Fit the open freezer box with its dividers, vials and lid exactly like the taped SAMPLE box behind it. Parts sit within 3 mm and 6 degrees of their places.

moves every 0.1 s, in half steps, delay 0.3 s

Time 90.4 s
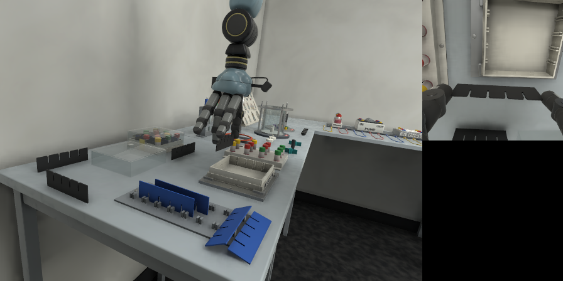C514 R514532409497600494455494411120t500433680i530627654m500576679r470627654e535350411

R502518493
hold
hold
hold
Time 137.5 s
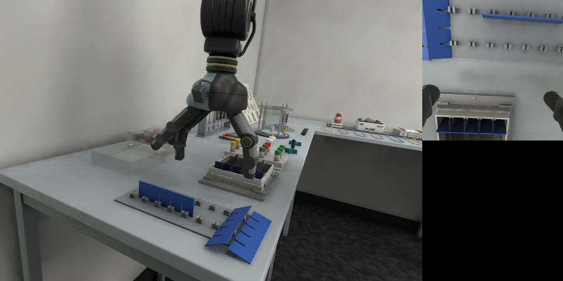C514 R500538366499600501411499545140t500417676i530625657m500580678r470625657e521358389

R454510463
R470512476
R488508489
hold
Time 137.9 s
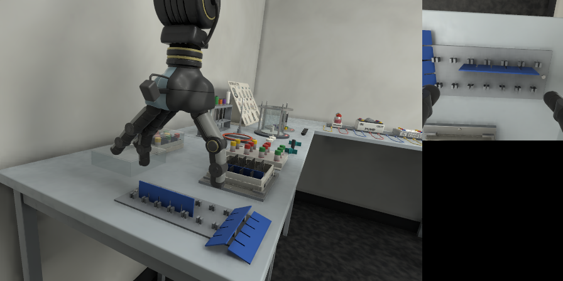C514 R484538352499600501411499546140t500417676i530625657m500580678r470625657e518365389

hold
hold
R501516499500502500500
R503532500e488524484
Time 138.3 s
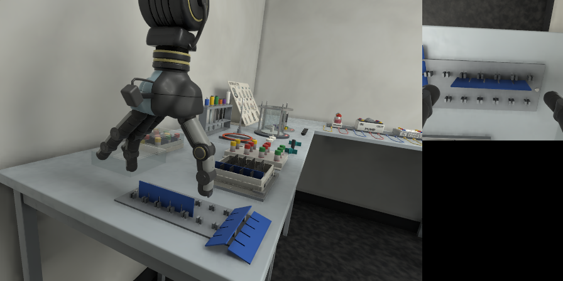C514 R481540349498600501411498546140t500417676i530625657m500580678r470625657e517368387

R503538500
R500528500
R501516499
hold
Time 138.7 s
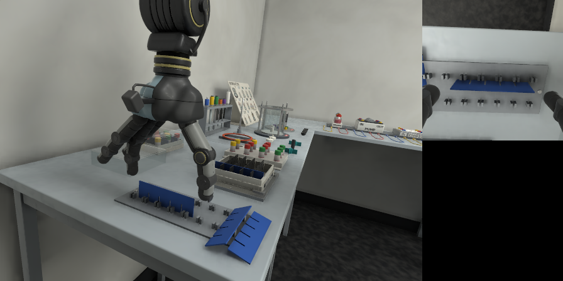C514 R481543349499600501411498546140t500417676i530625657m500580678r470625657e516370386

hold
hold
Rt500502500i500501499m500495501r500501499
Rt500512503m500489502
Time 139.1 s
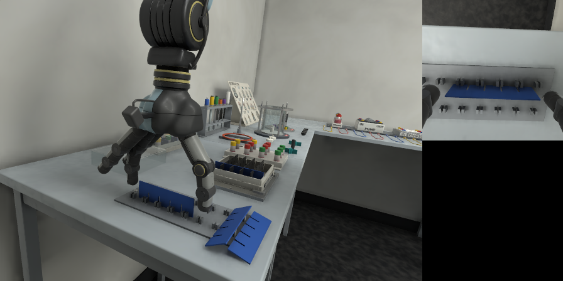C514 R481547349498600501411498546140t500417676i530625657m500580678r470625657e514373385

Rt500512503m500489502
Rt500512503i500501499m500489502r500501499
Rt500508501m500489501
Rt500509501m500489501
Rt500510502
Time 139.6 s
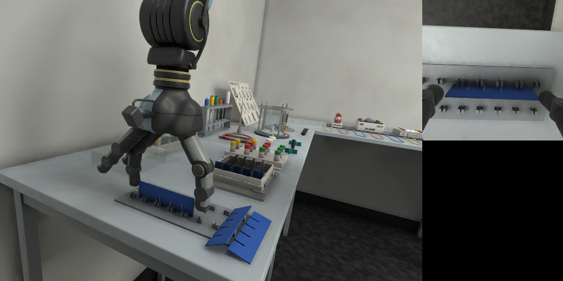C514 R481547349498600501411498546123t500426678i530626656m500571680r470626656e514373384

Rt500514502
Rt500516503
Rt500517503m500489502
Rt500516502
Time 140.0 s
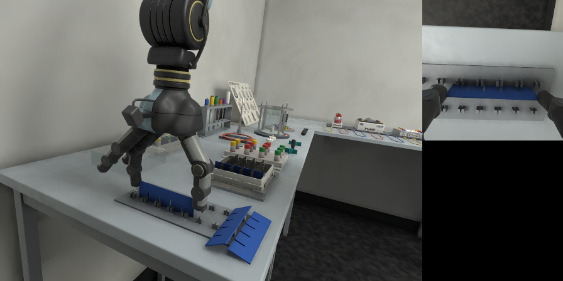C514 R481547349498600501411498546120t500427679i530626655m500571680r470626655e514373385

hold
hold
R501474501
R505446506
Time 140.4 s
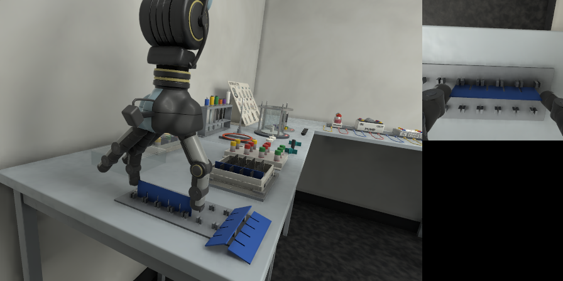C514 R481547349498600501411498546120t500432680i530626655m500575679r470626655e514373385

R527428527
R554432548501500501500e533414510
R574454568503500503500e529420496
R581478573501500504500e521438484
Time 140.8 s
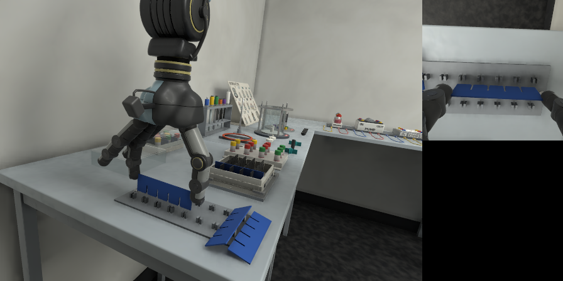C514 R481542349498600501411498546120t500433680i530626655m500576679r470626655e516369386

R579496571e513462491
R570498564501500501500e517480519
R563496556e525494561
R565498558503500503500e530498575
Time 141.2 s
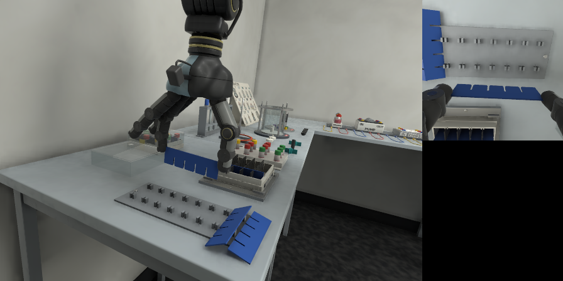C514 R496532363495600502411495546120t500433680i530626655m500576679r470626655e522352385

R571496565503500503500e534496574
R577498568e537494569
R571496565501500501500e537494566
R559500554e535502563
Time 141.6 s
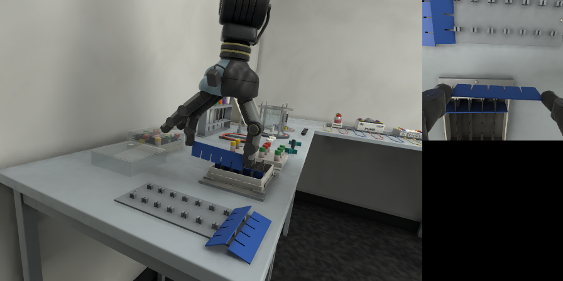C514 R510531375493600503411493546120t500433680i530626655m500576679r470626655e528350399

R536512532e521516551
R518522514e507526532
R504518504e498518510
Re499506501
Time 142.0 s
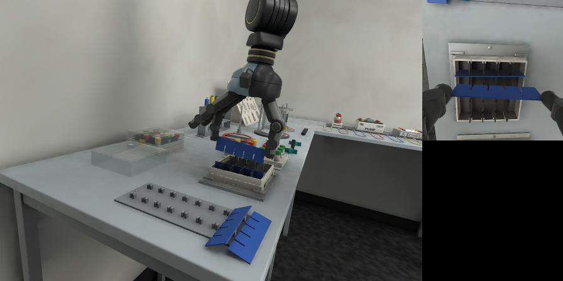C514 R523531387492600504412491546120t500433680i530626655m500576679r470626655e535351413

hold
hold
hold
R500502500
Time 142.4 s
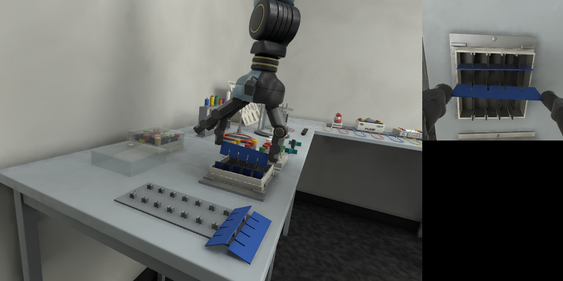C514 R524534388492600504412492546120t500433680i530626655m500576679r470626655e535354414

R500508500
R501512501
R501512501
R500510500
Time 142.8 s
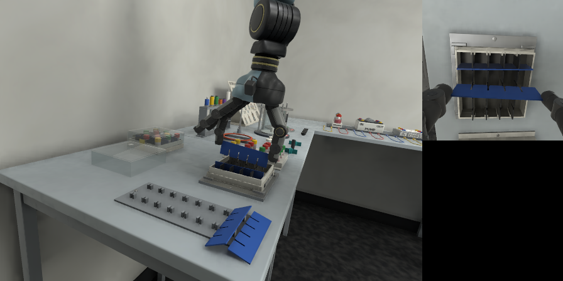C514 R524534388492600504412492546120t500433680i530626655m500576679r470626655e535354415

R500510500
R499512501
R500510500499500499500
R501510499
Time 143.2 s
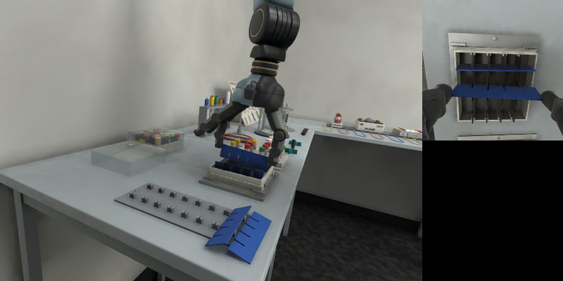C514 R524537388493600504412492546120t500433680i530626655m500576679r470626655e535357416

R500510500498500494500
R497510503496500490500
R493508504495500491500
R493506501498500494500
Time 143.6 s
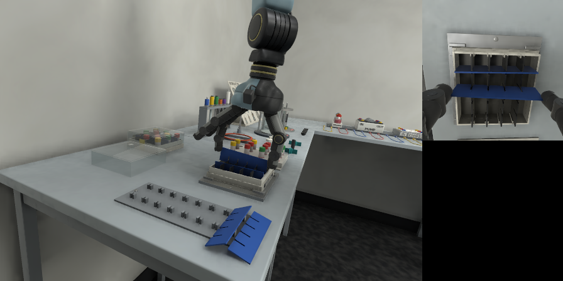C514 R524539388493600503411493546120t500433680i530626655m500576679r470626655e533359414

R500508503
R499510501
R500512500
R500512500
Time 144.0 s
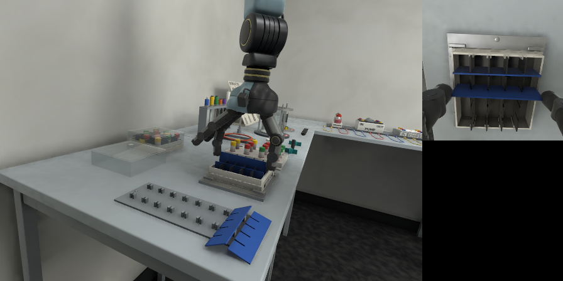C514 R524541389499600500411499546120t500433680i530626655m500576679r470626655e529358408

R500512500
R500510500
hold
hold
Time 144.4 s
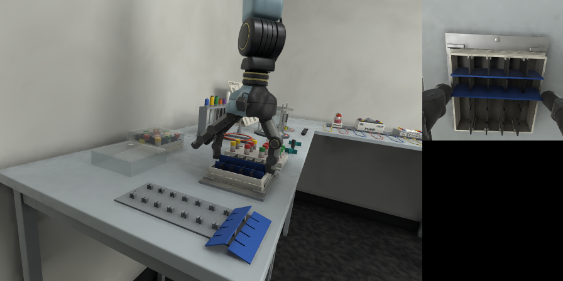C514 R523543389499600500411499546120t500433680i530626655m500576679r470626655e528360407

hold
Rt500509501m500488502
Rt500503500m500496501
Rt500499500m500501500
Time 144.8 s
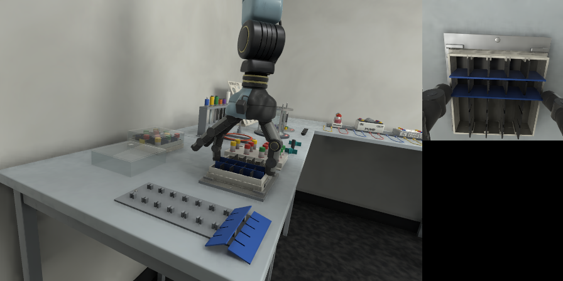C514 R523544389499600500411499546122t500432680i530626655m500577679r470626655e528361407

hold
Rt500499500m500501500
Rt500499500
Rt500497500m500503500
Rt500496500
hold
Rt500496499
Rt500492498i500499501r500499501
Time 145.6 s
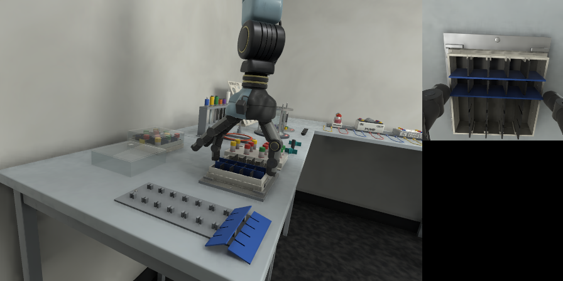C514 R523544389499600500411499546127t500430680i530626655m500580679r470626655e528361408

R499488496500498500500t500491497
R498468489m500499499
R494460463503482500500t500495498i500499501r500499501e489458446
R487474423509454498500e467476409
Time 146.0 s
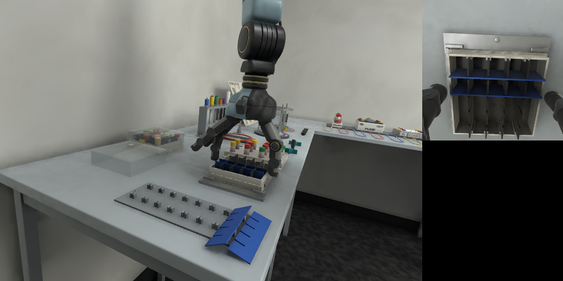C514 R523544389499600500411499546134t500424679i530626656m500581679r470626656e528361408

R485494399513430497500t500498499e454498391
R485502396516422497500e458508398
R488500406516418499500e462508392
R490498410515414502500e466506380
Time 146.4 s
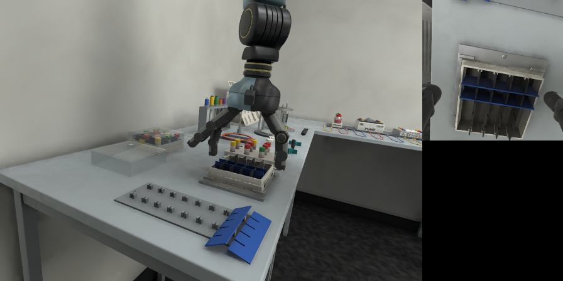C514 R522538378499600504404498526138t500419677i530625657m500580678r470625657e526355398

R489500406515410505500e470506376
R489502403515410508500e477512381
R488500406515412511500e482514390
R487500407511420512500e489514403
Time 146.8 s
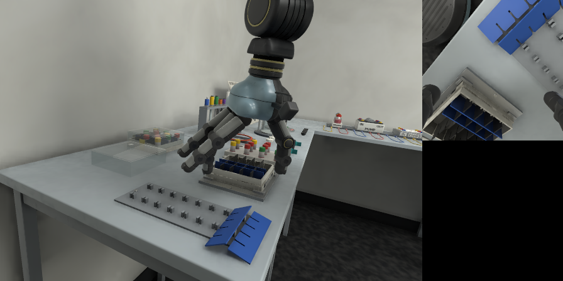C514 R518538356492599514408498460139t500418676i530625657m500580678r470625657e516357370

R489508416506434510500e490520423
R493526444504454507500e489538451
R496534471502472506500e486544481
R499524493e490532498
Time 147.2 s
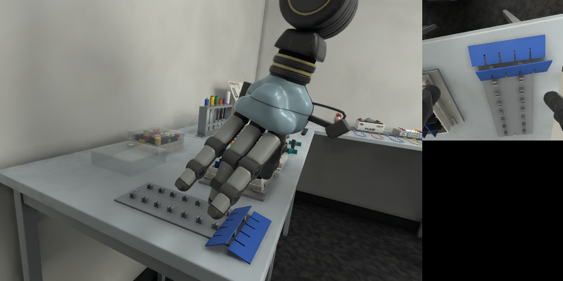C514 R516538340479597514440498420139t500418676i530625657m500580678r470625657e514359353

R500508497
hold
R500500500500500500500
hold
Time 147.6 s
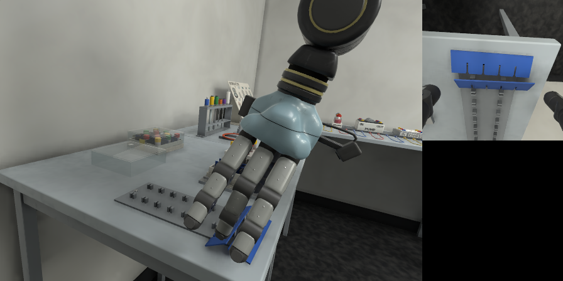C514 R515543334473596511455498410139t500418676i530625657m500580678r470625657e512366346

R499512501
R497530500
R496540498
R499536499
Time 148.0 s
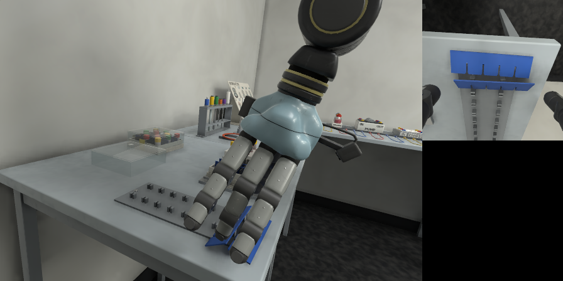C514 R515544334473596511456498410139t500418676i530625657m500580678r470625657e512366346

R500520500
R503508500
hold
hold
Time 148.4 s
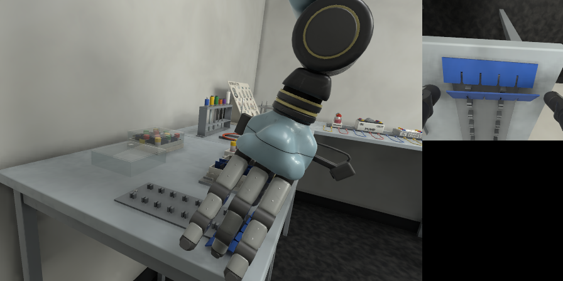C514 R514551333473596511455498411139t500418676i530625657m500580678r470625657e510374346

R500500500
Rt500504500i500501499m500493501r500501499
Rt500512503m500489502
Rt500512503m500489502
Rt500511503i500501499m500489502r500501499
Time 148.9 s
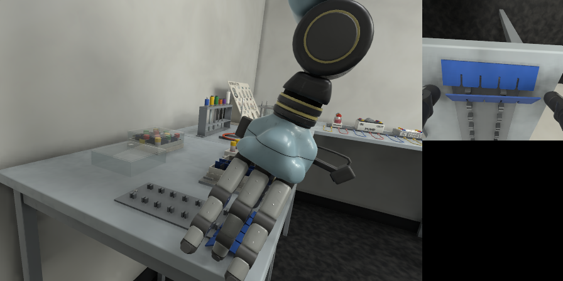C514 R514551333473596511455498410138t500419676i530625657m500579678r470625657e509374346

Rt500508501m500489501
Rt500509501
Rt500510501
Rt500513502
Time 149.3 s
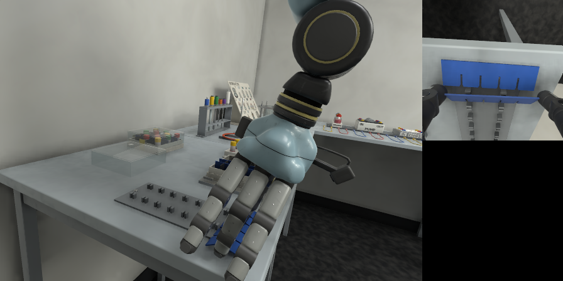C514 R515551333473596511455498410121t500427679i530626656m500571679r470626656e509374346

Rt500515502
Rt500517503m500489502
Rt500517502
hold
hold
